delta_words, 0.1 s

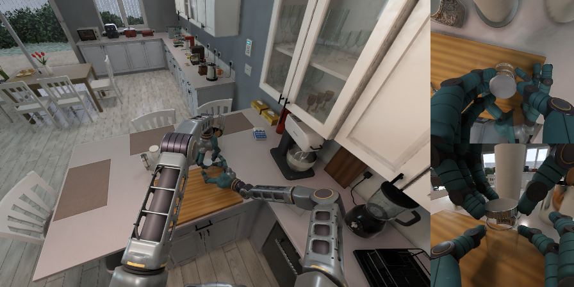R -48 1020 823, -70 21 68, 69 0 72, 74, tips 0 -53 232, 37 124 232, 0 49 234, -37 124 232. L -58 939 828, -1 100 -2, 85 2 53, 66, tips 0 49 232, 37 -26 234, 0 -45 234, -37 -29 234. Camera 1117, 0 68 73, 100 0 0

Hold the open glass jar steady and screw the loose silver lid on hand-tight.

R right 1 down 1 tipaway 0 close 15t500520496i500500500m500468491r500500500 L down 5 tipaway 0 close 15t500494499i500503499m500504499r500503499
